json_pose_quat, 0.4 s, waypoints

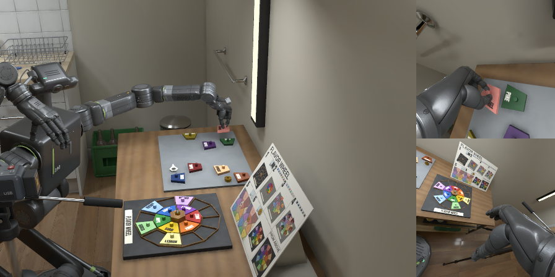R 266 -273 394, -1 1 -100, 100 0 -1, 96, tips 15 -12 123, 21 106 124, 4 106 125, -13 107 122, -28 104 102. L 573 651 82, 0 0 -100, -41 -91 0, 2, tips 15 -34 124, 16 -57 126, 7 -45 63, -10 -43 56, -22 -41 51. Base. Camera 1083 -1360 997, -26 87 -43, 96 28 -1
{"right": {"position": [0.266, -0.273, 0.394], "rotation": [0.005, -0.707, -0.708, 0.001], "gripper": 0.096, "thumb": [0.015, -0.012, 0.123], "index": [0.021, 0.106, 0.124], "middle": [0.004, 0.106, 0.125], "ring": [-0.013, 0.107, 0.122], "little": [-0.028, 0.104, 0.102]}, "left": {"position": [0.573, 0.651, 0.082], "rotation": [0.000, -0.978, 0.209, 0.000], "gripper": 0.002, "thumb": [0.015, -0.034, 0.124], "index": [0.016, -0.057, 0.126], "middle": [0.007, -0.045, 0.063], "ring": [-0.010, -0.043, 0.056], "little": [-0.022, -0.041, 0.051]}, "base": [0.000, 0.000, 0.000]}

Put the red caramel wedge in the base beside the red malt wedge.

{"right": {"rotation": [0.005, -0.707, -0.708, 0.000]}, "left": {"position": [0.581, 0.555, 0.088], "rotation": [0.001, -0.894, 0.449, -0.001], "gripper": 0.000, "thumb": [0.016, -0.045, 0.121], "index": [0.018, -0.047, 0.122], "middle": [0.007, -0.045, 0.062], "ring": [-0.010, -0.043, 0.055], "little": [-0.021, -0.041, 0.051]}}
